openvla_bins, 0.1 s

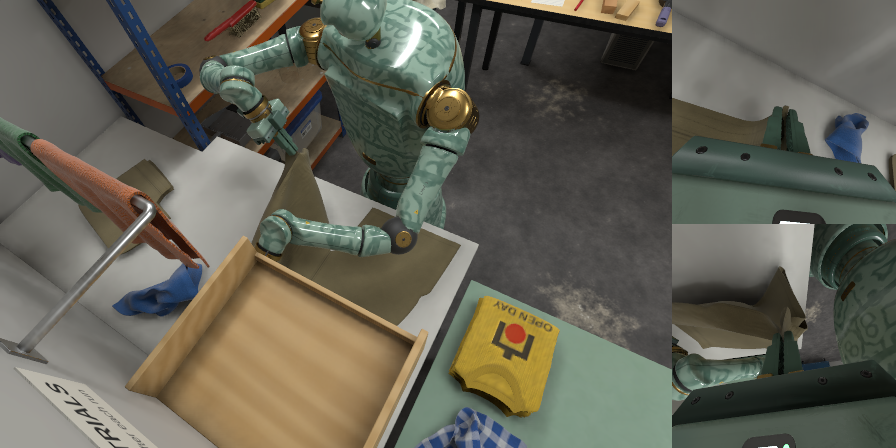R -118 -198 1021, 53 59 61, 40 -81 43, 3. L -230 191 953, -47 86 19, -86 -49 11, 8. Base. Camera 999, -12 -52 -85

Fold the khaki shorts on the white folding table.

130 128 124 128 127 129 4 130 128 127 128 127 129 17 128 128 128
